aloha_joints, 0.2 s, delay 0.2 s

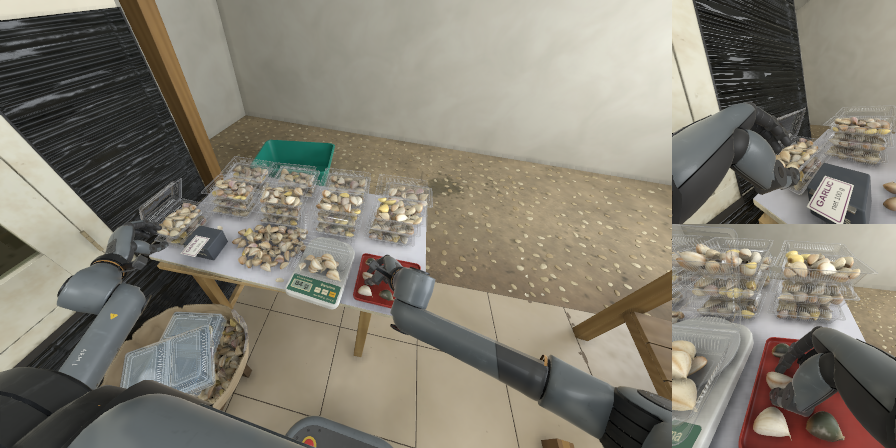R joints 36 36 -73 98 9 -48 111, 545 33 18, 0 53 -85, 98 -18 -11, 9, tips 17 28 123, 25 63 125, 6 44 69, -13 40 62. L joints -33 31 23 107 4 -13 68, 424 613 146, 71 1 -71, -49 -71 -50, 32, tips 17 -22 124, 26 -70 125, 6 -71 125, -15 -71 121. Torso joints 564. Base. Head 16 46. Camera 127 22 660, 67 19 -72, 28 -96 0
[-0.583, 0.538, 0.396, 1.870, 0.077, -0.229, 1.187, 0.33, 0.017, -0.022, 0.124, 0.026, -0.070, 0.125, 0.006, -0.071, 0.125, -0.015, -0.071, 0.121, 0.634, 0.632, -1.282, 1.704, 0.153, -0.830, 1.943, 0.10, 0.017, 0.028, 0.123, 0.025, 0.063, 0.125, 0.006, 0.044, 0.069, -0.013, 0.040, 0.062, 0.564, 0.000, 0.000, 0.000, 0.279, 0.801]

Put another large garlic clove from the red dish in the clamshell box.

[-0.581, 0.536, 0.396, 1.868, 0.076, -0.227, 1.186, 0.33, 0.017, -0.022, 0.124, 0.026, -0.071, 0.125, 0.006, -0.072, 0.125, -0.015, -0.072, 0.121, 0.650, 0.646, -1.291, 1.725, 0.161, -0.844, 1.953, 0.00, 0.018, 0.041, 0.120, 0.024, 0.052, 0.121, 0.006, 0.044, 0.066, -0.013, 0.040, 0.058, 0.565, 0.000, 0.000, 0.000, 0.277, 0.801]
